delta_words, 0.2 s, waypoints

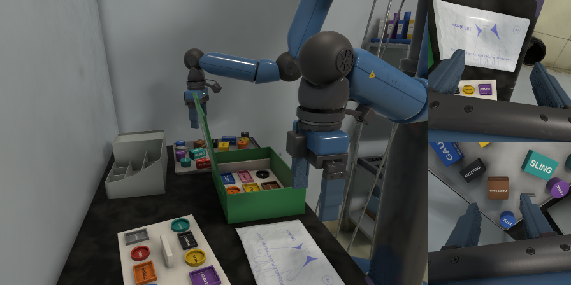R -72 320 1070, 0 100 0, -41 0 -91, 57. L 153 272 445, -1 100 -1, 16 -1 -99, 94. Base. Camera 432, -2 35 94, 100 5 0

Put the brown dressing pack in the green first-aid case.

R down 32 away 3 cw 9 L right 0 B500500500
